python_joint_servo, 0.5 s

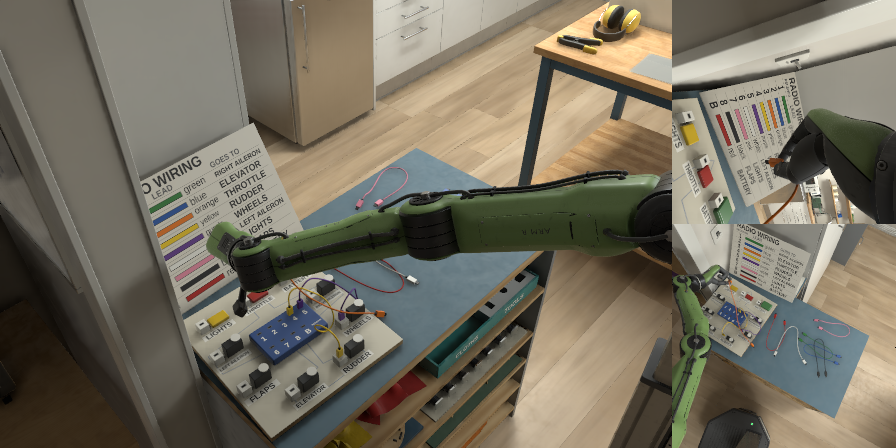R joints 12 67 40 -72 45, 203 -849 1110, -64 -25 -72, 12 -97 23, 0, tips 16 39 124, 16 57 126, 6 45 63, -10 43 56. Torso joints 878. Base. Camera 789 -153 1941, -59 -46 -66, -58 81 -4
arm.servo_j([0.211, 1.163, 0.702, -1.253, 0.789])
arm.gripper.move(0.000)
arm.move_thumb(0.016, 0.039, 0.124)
arm.move_index(0.016, 0.057, 0.126)
arm.move_middle(0.006, 0.045, 0.063)
arm.move_ring(-0.010, 0.043, 0.056)
torso.move(0.878)
base.move(0.000, 0.000, 0.000)

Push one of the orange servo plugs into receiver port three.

arm.servo_j([0.498, 1.175, 0.598, -1.579, 0.638])
arm.move_thumb(0.016, 0.047, 0.121)
arm.move_index(0.018, 0.048, 0.123)
